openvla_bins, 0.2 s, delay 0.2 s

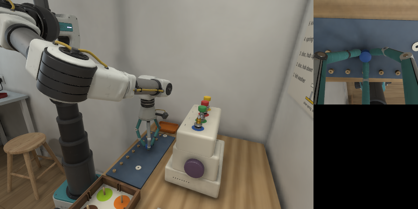R -40 192 784, -1 93 37, -81 21 -55, 24, tips 0 -19 199, 16 7 199, -16 9 199. Base. Camera 500, 1 -93 -36

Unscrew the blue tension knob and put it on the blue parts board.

128 128 128 128 128 128 47 128 125 128 130 129 128 126 129 128 128 128 128
